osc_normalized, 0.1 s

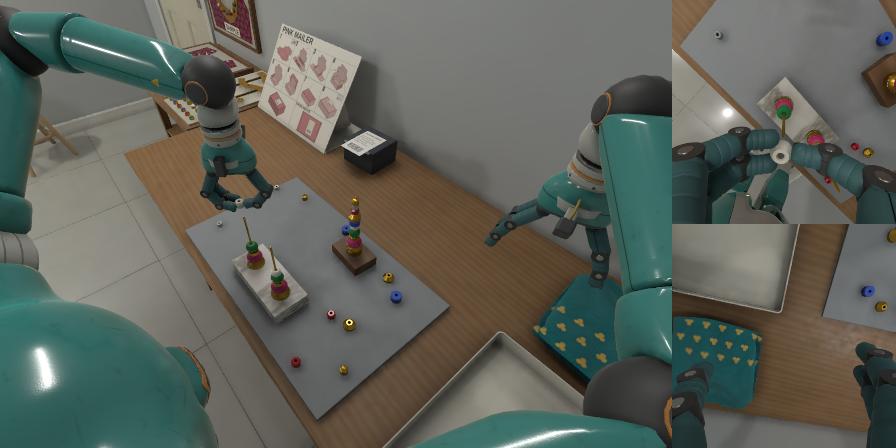R 595 -343 224, 0 1 -100, 0 100 1, 126, tips 0 -75 146, 12 74 147, -12 74 147. L 421 137 200, 0 1 -100, 50 -87 -1, 9, tips 0 14 129, 12 -12 131, -12 -13 131. Base. Camera 135 -301 642, 56 43 -71, 59 -80 -2

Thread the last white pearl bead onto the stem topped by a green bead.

[0.000, 0.000, 0.000, 0.000, 0.000, 0.000, -1.00, 0.000, 0.000, 0.000, 0.000, 0.000, 0.000, 0.000, 0.000, 0.000, -0.005, -0.006, -0.040, -0.007, 0.001, 0.000, 1.00, 0.000, 0.000, 0.000, 0.000, 0.000, 0.000, 0.000, 0.000, 0.000, 0.000, 0.000, 0.000]
